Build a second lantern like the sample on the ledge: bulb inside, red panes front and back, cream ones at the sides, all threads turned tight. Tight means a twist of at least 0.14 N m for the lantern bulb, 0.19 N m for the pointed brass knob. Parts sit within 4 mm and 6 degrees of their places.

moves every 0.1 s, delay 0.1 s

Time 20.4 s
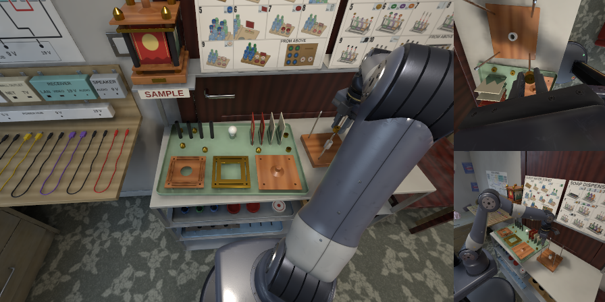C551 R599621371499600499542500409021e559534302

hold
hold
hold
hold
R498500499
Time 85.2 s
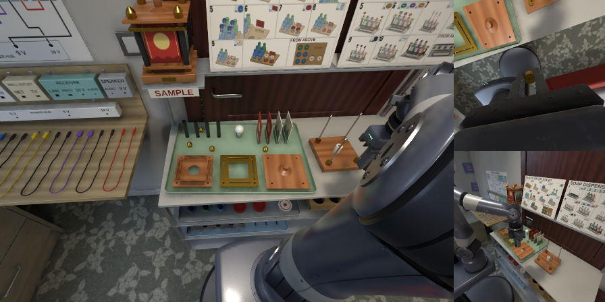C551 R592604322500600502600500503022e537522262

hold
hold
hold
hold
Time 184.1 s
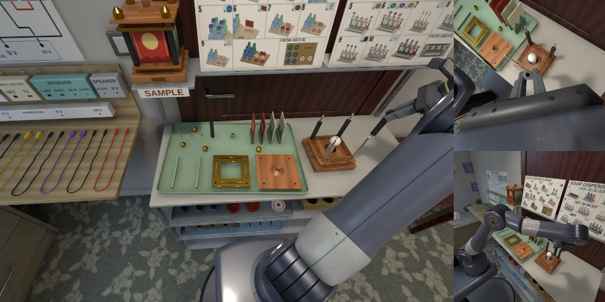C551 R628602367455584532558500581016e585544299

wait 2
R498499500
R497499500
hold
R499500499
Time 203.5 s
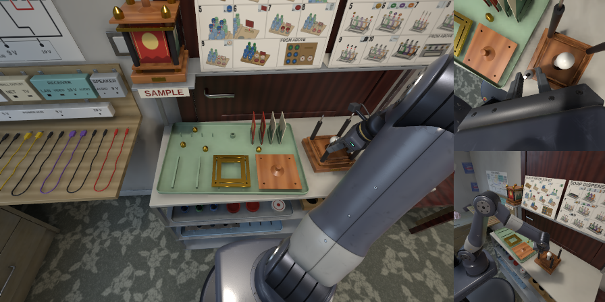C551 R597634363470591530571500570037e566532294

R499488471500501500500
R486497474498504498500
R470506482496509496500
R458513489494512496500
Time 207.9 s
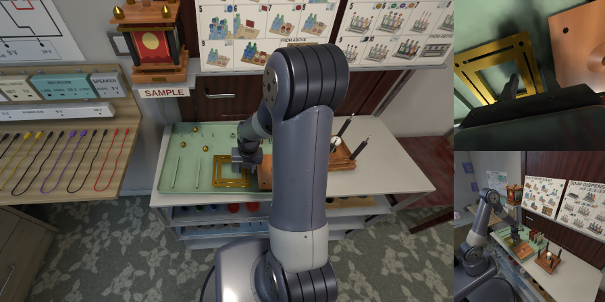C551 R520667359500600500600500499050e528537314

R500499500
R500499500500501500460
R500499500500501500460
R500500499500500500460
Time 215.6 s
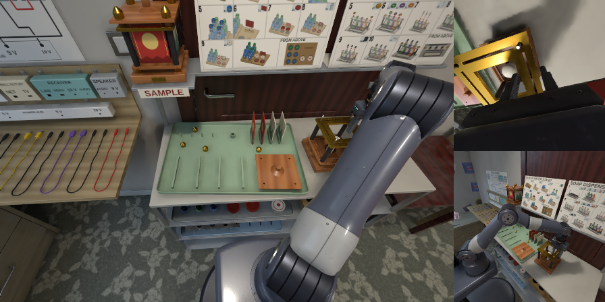C551 R625633381501600500600500508045e576550317

hold
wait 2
R500488499
R497477500
R486476503501501500500
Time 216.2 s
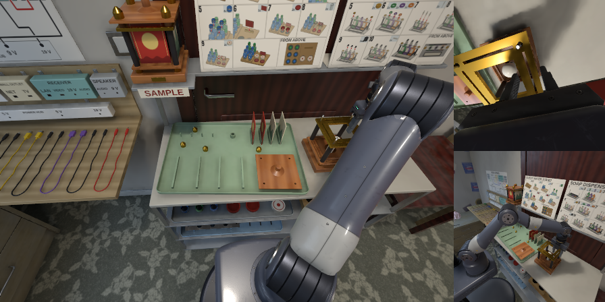C551 R625630381500600500600500508045e575549316

R473481506
R461487509500501500500
R454491512500501500500
R452493513500501500500
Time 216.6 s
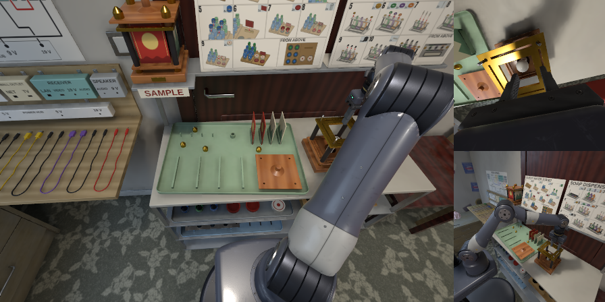C551 R612623385501600500600499506045e567544315

R452493512500502500500
R452493512
R452495512501501501500
R452498512503501501500
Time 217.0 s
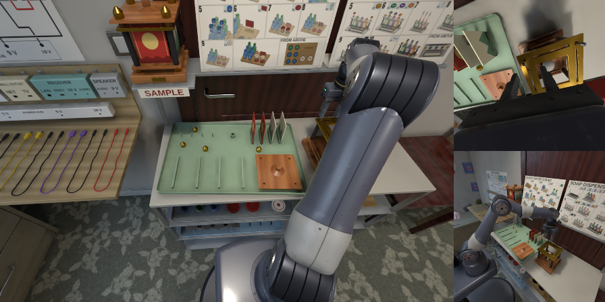C551 R592620391501600501600499504045e557541315

R452502513506501501500
R452505514509502501500
R453508514510502501500
R455509514511501501500
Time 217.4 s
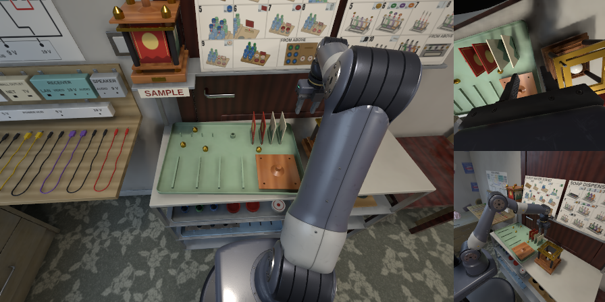C551 R571622397500599510600499501045e549537313

R454510515512501501500
R453509515512501500500
R455508514511501500500
R464507511509501501500
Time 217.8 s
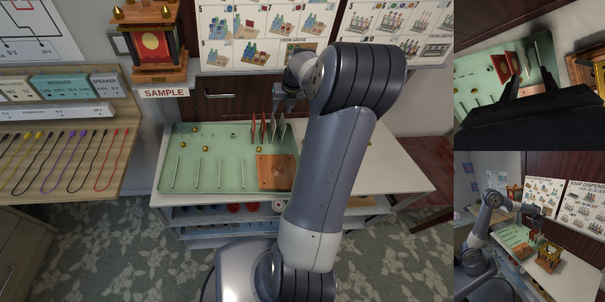C551 R551627404501596527600499500045e541536311

R474505507507501501500
R487502503
hold
hold
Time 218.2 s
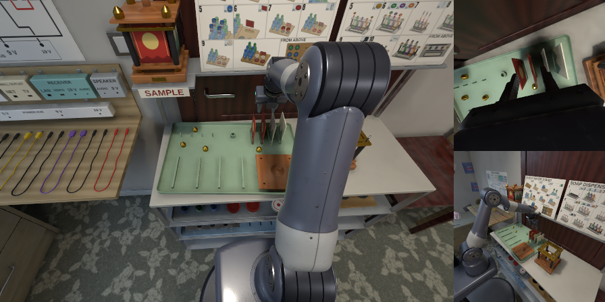C551 R542629407501594534600500499045e538535311

hold
hold
hold
R501499500
R502500500
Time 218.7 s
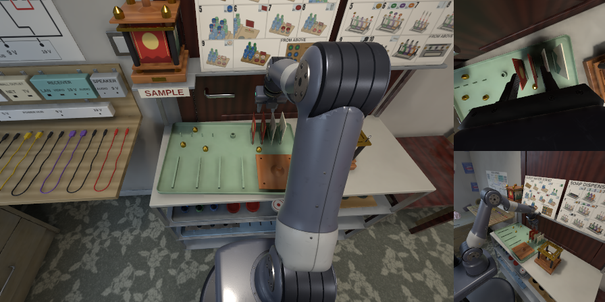C551 R542628407501594534600500499045e539535311

hold
hold
hold
R501508499500500500475
R502517499
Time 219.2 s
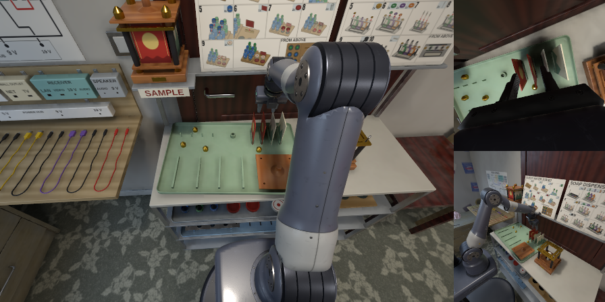C551 R542629407501594534600500499045e539536312

R502522499
R501522499
R501518499
R501513499
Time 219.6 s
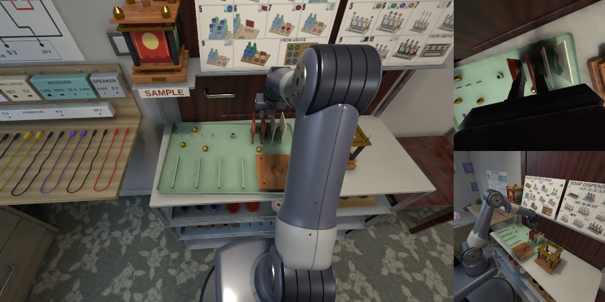C551 R543638407501594534600500499020e539538316

R500506499
R500501499
hold
hold
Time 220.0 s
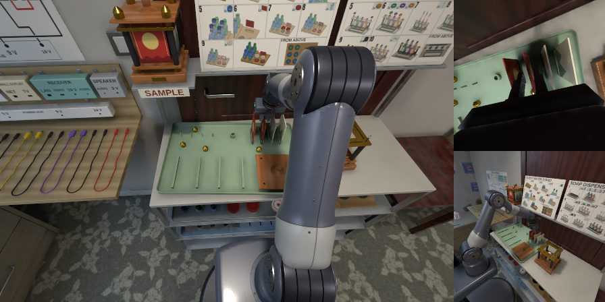C551 R543641407501594534600500499020e539539317

R501499499501500500479
hold
hold
hold
hold
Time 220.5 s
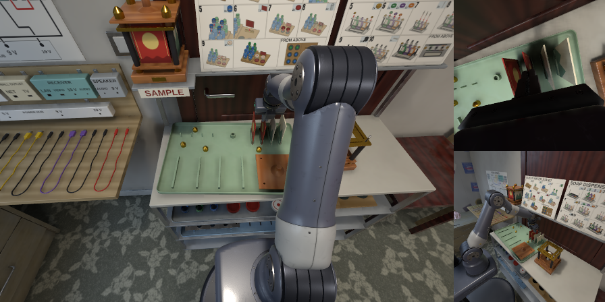C551 R543641407501594535600500499002e539539316

hold
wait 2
R500491499
R500483499
R500480499
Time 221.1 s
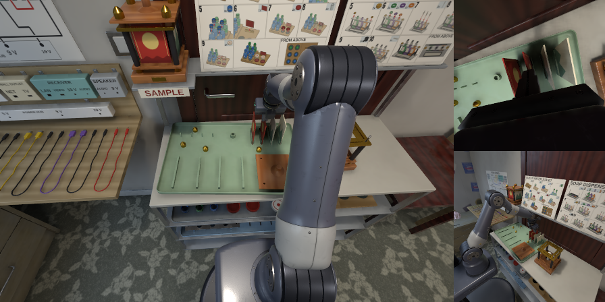C551 R543639407501594535600500499002e539538315

R500481498
R500478495
R500474492
R501470489
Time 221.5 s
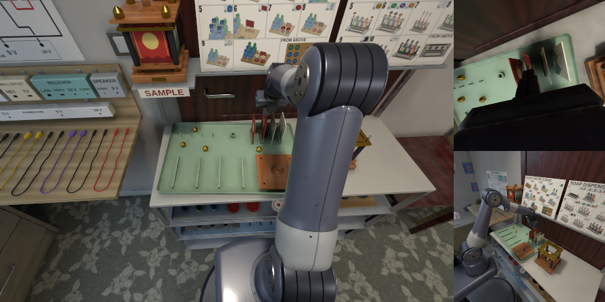C551 R543630406501594535600500499002e539534310

R501467488
R501467487
R501468487
R508470490499504500500
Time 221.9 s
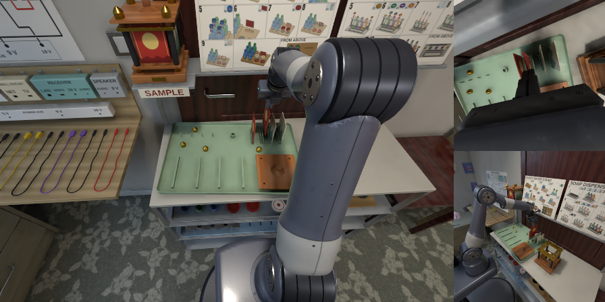C551 R543616401501594535600500499002e539530301

R516473493499509500500
R523479496500514500500
R527482498501517500500
R530483498500518500500
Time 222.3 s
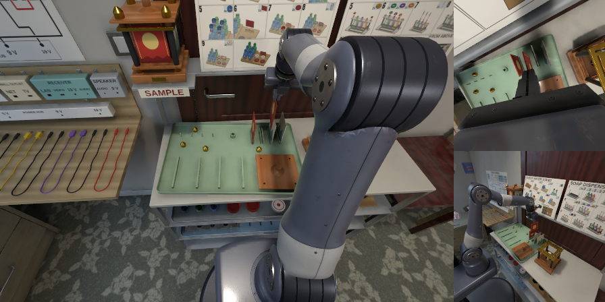C551 R550605399506594534599500483002e540528297

R530483499500518500500
R530484499500519500500
R529484499500518499500
R529484498500518499500
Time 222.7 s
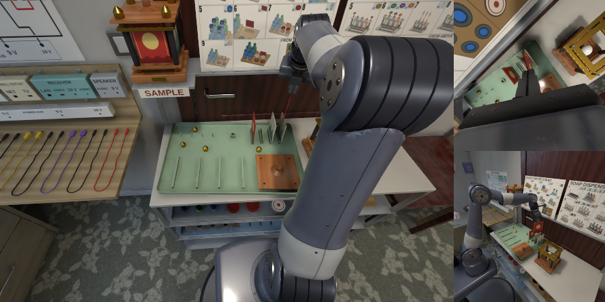C551 R563598398515594531590500457002e542529298

R529483498501518500500
R530483498501518500500
R530483498500518500500
R530485498500518500500
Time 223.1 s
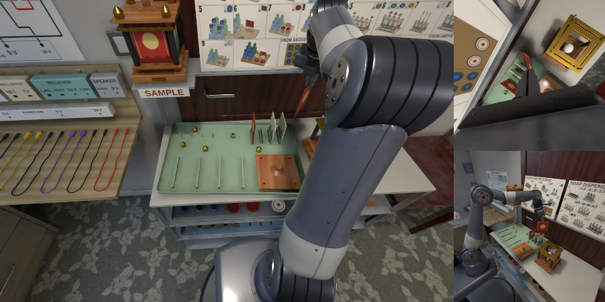C551 R576591397523594527575500434002e545530300

R529487498500518500500
R529495497500518499500
R529502498500518499500
R529505498500518500500
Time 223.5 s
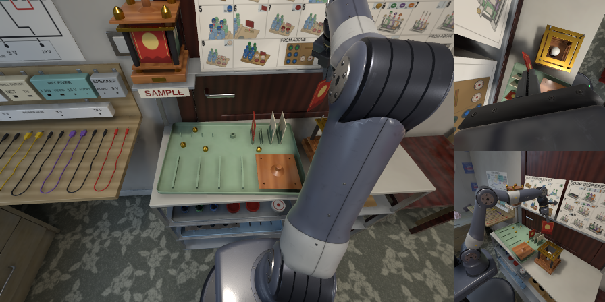C551 R588588397529594519554500416002e549532305

R528505498500518500500
R528506497500518500500
R528505497501518500500
R528505497501518500500
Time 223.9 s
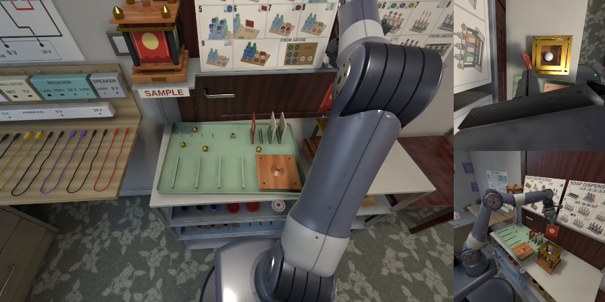C551 R601590396533594510530500404002e553537310

R526506498500516499500
R519510498500511499500
R510514498500506500500
R503516498500503500500
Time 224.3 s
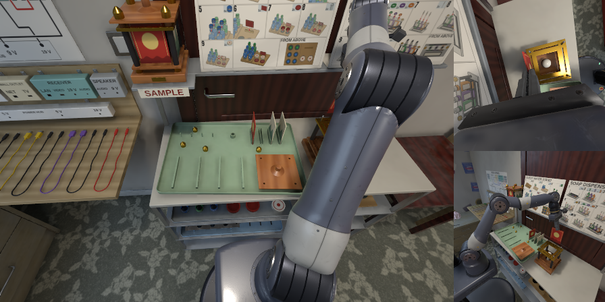C551 R610594395535594504510500400002e557540315

R500516499
R499510500
R500503499
hold
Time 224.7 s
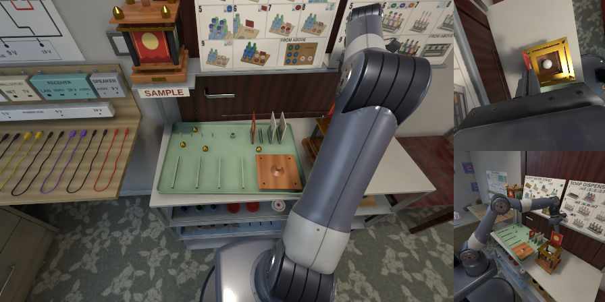C551 R611600395535594503508500400002e557541315

hold
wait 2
R499499499
hold
hold
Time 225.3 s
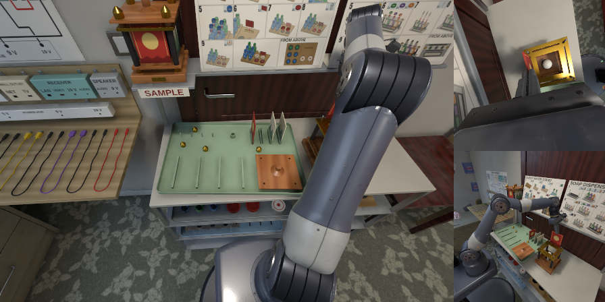C551 R610600395535594503508500400002e557541315

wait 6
R500503499
R500507498
R500507498
R500505499
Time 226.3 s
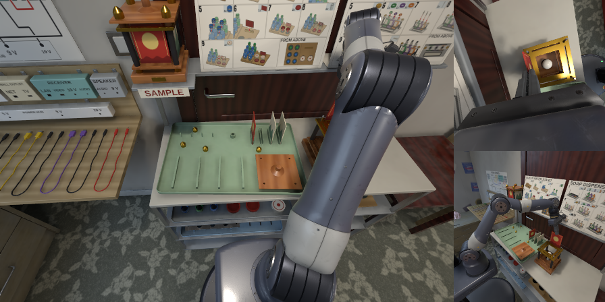C551 R610602395535594503508500400002e557540315

R499503499
hold
R500499499
hold
hold
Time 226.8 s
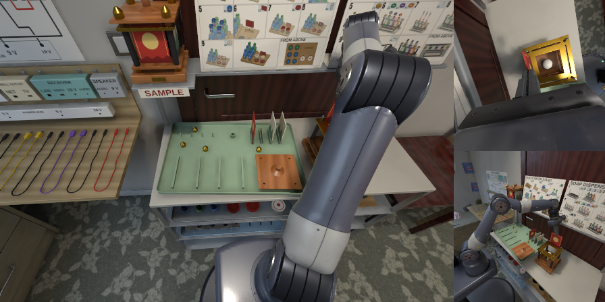C551 R610603395535594503508500400002e557541315

hold
R500510499
R500521499
R500528499
R499530499
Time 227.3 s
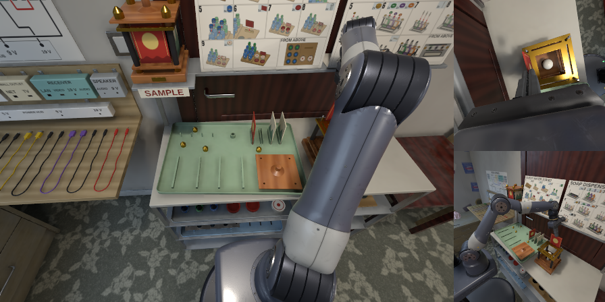C551 R610609395535594503508500400002e558541316

R499531499
R500530500
R500525500
R500520499
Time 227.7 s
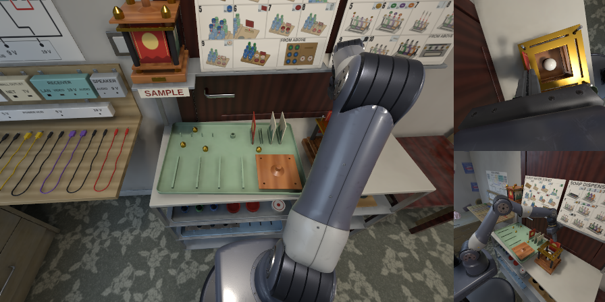C551 R610623395535594503508500400002e559544318

R500513499
R500509499
R499505499
hold
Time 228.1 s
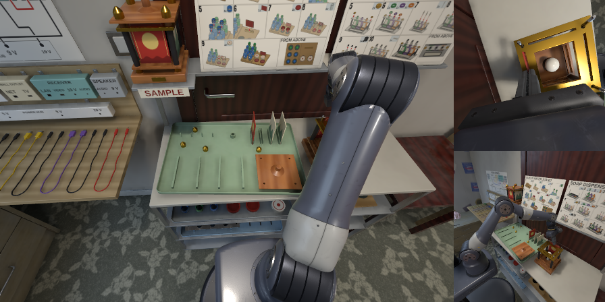C551 R610629395535594503508500400002e559545320

hold
hold
R500499499500500501512
hold
